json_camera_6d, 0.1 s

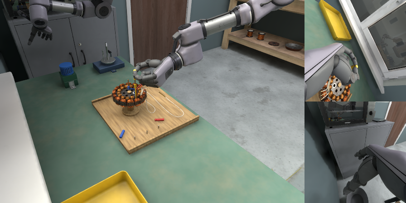R -635 -339 1179, -57 63 53, 10 -58 81, 96, tips 15 -12 123, 26 105 124, 5 106 125, -16 106 122, -40 102 103. L -65 -97 725, -99 1 15, 8 -82 57, 0, tips 15 -36 108, 21 -54 109, 5 -44 66, -12 -42 59, -28 -39 53. Base. Camera 556, 0 -81 -58
{"right": {"position": [-0.635, -0.339, 1.179], "rotation": [-0.813, -0.517, -0.267, 0.104, -0.581, 0.807], "gripper": 0.096, "thumb": [0.015, -0.012, 0.123], "index": [0.026, 0.105, 0.124], "middle": [0.005, 0.106, 0.125], "ring": [-0.016, 0.106, 0.122], "little": [-0.040, 0.102, 0.103]}, "left": {"position": [-0.065, -0.097, 0.725], "rotation": [-0.124, -0.575, -0.809, 0.078, -0.818, 0.570], "gripper": 0.000, "thumb": [0.015, -0.036, 0.108], "index": [0.021, -0.054, 0.109], "middle": [0.005, -0.044, 0.066], "ring": [-0.012, -0.042, 0.059], "little": [-0.028, -0.039, 0.053]}, "base": [0.000, 0.000, 0.000]}

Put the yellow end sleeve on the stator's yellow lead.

{"right": {"position": [-0.635, -0.339, 1.179], "rotation": [-0.814, -0.517, -0.266, 0.104, -0.581, 0.807], "gripper": 0.096, "thumb": [0.015, -0.012, 0.123], "index": [0.026, 0.105, 0.124], "middle": [0.005, 0.106, 0.125], "ring": [-0.016, 0.106, 0.122], "little": [-0.040, 0.102, 0.103]}, "left": {"position": [-0.064, -0.092, 0.729], "rotation": [-0.125, -0.576, -0.808, 0.077, -0.818, 0.571], "gripper": 0.000, "thumb": [0.016, -0.039, 0.107], "index": [0.021, -0.050, 0.107], "middle": [0.005, -0.044, 0.066], "ring": [-0.012, -0.042, 0.058], "little": [-0.028, -0.039, 0.053]}, "base": [0.000, 0.000, 0.000]}
